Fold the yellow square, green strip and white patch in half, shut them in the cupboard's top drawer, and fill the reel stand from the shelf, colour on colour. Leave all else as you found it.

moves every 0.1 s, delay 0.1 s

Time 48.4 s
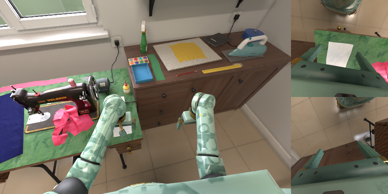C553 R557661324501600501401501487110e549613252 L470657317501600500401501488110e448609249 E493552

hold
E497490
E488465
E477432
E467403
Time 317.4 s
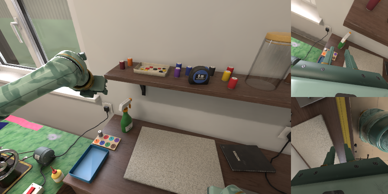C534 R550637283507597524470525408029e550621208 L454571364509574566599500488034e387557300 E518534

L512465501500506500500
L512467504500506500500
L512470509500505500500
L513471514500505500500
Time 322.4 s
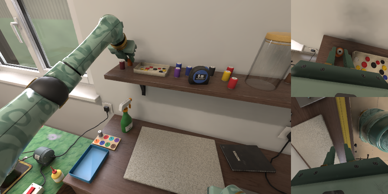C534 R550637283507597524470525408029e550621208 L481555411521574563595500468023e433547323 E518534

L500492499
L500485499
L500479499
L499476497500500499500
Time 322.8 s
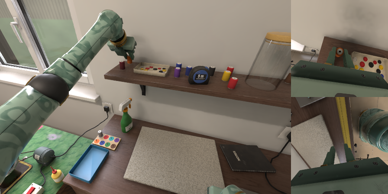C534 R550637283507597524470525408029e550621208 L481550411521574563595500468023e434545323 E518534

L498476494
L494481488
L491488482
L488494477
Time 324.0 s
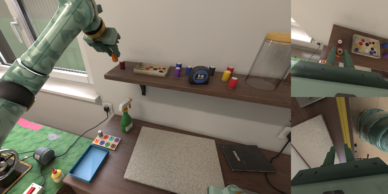C534 R550637283507597524470525408029e550621208 L468541385521573565595500469023e412547318 E518534

L485508474499498500500
L485509474499497500500
L485510475499497500500
L486513479499497500500
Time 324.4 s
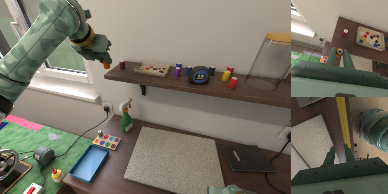C534 R550637283507597524470525408029e550621208 L461544374518573565596500473023e401549312 E518534

L487517483499497500500e483508487
L488521488499496500500
L489526493499495500500
L489528496500495501500
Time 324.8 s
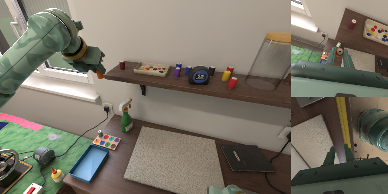C534 R550637283507597524470525408029e550621208 L455552368515574566598499479023e393552307 E518534

L489528497500495501500
L490528497500495500500
L490528497500495500500
L490528497500495500500
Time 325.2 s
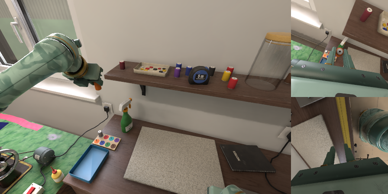C534 R550637283507597524470525408029e550621208 L451565366509574567599500486023e388556301 E518534

L490528497500495500500
L490528497500495500500
L490529497500495500500
L490528497500495500500
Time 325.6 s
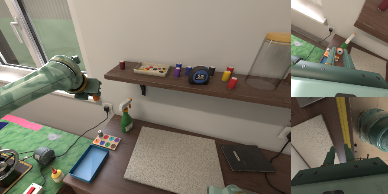C534 R550637283507597524470525408029e550621208 L446578365504574567600500494023e383558296 E518534

L489528497500495500500
L490528496500495500500
L490528496500495500500
L490529497500495501500
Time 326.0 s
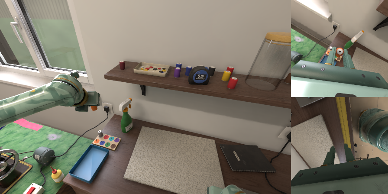C534 R550637283507597524470525408029e550621208 L442590364499574567600499502023e380560291 E518534

L491529499500494501500
L493528500500494500500
L493529500500495500500
L493529500500495500500
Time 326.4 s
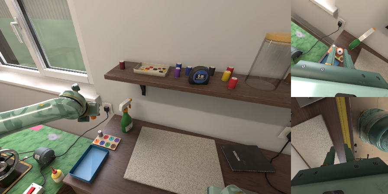C534 R550637283507597524470525408029e550621208 L438603364493574567599500510023e380563289 E518534

L493530500500494500500
L493529501500494500500
L494529501500494500500
L494529500500494500500
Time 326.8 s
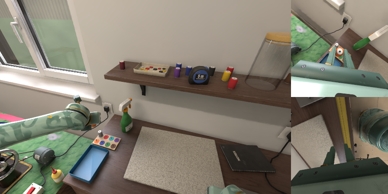C534 R550637283507597524470525408029e550621208 L435616364487574566598500519023e381568289 E518534

L494529500500494500500
L493529500500494500500
L494529500500495500500
L494529500500496500500
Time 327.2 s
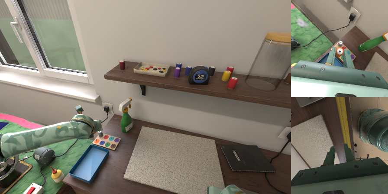C534 R550637283507597524470525408029e550621208 L432629364482574564596500528023e383574289 E518534

L495529500500496500500
L497526500
L499522500501499500500
L500515499
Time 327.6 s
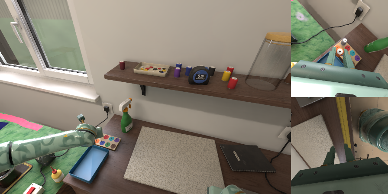C534 R550637283507597524470525408029e550621208 L430642365478574563595500533023e386579288 E518534

L500509499
hold
hold
hold
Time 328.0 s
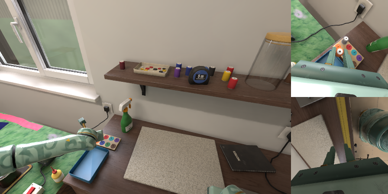C534 R550637283507597524470525408029e550621208 L430645365478574564594499533023e388582288 E518534

hold
hold
L500499501
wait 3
L499500502
L498500506
